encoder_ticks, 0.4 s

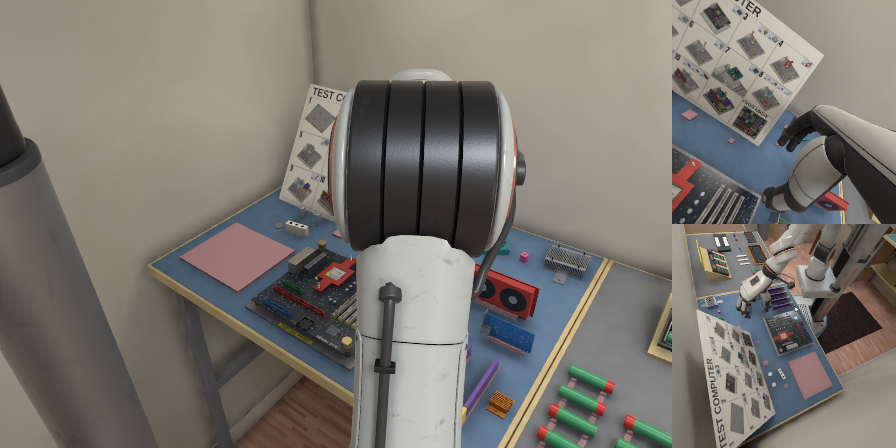R joints -44 14 103 -38 37 41, 540 422 115, -2 5 -100, 97 26 -1, 79, tips 22 11 177, 34 111 178, 9 112 178, -14 57 94, -30 55 85. Torso joints 406. Base. Camera -50 -97 667, 49 67 -56, 79 -61 -4
1545,2205,3225,1619,2467,2514,79,22,11,177,34,111,178,9,112,178,-14,57,94,-30,55,85,406,0,0,2048

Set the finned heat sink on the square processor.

1661,2258,3154,1734,2440,2320,64,22,24,177,33,105,178,9,106,177,-14,57,91,-30,56,83,406,0,0,2048
